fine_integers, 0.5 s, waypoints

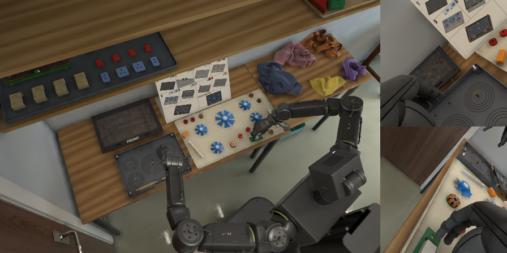R 432 -214 40, 0 0 -100, 35 94 0, 35, tips 13 16 104, 20 63 105, 5 63 105, -8 33 56, -18 33 50. L 599 277 153, 0 0 -100, -97 26 0, 81, tips 13 10 103, 18 -89 104, 3 -90 105, -11 -90 102, -24 -88 86. Base. Camera 198 539 1362, 34 -33 -88, -64 -77 4
43242,-21365,3994,5610,30888,23,3453,1275,1592,10425,1975,6281,10539,517,6329,10484,-844,3342,5588,-1825,3266,4980,59899,27740,15295,-19115,24911,-60,8060,1265,1037,10330,1773,-8905,10425,335,-8955,10524,-1054,-9010,10211,-2367,-8788,8574,0,0,0

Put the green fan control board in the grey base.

42951,-20677,1929,5603,30884,51,3458,1284,1583,10426,1975,6296,10541,519,6295,10538,-855,3410,5521,-1808,3266,4966,59886,27719,15346,-19112,24910,-58,8060,1265,1036,10330,1773,-8905,10425,335,-8955,10524,-1054,-9010,10210,-2367,-8788,8574,-9,-1,-2
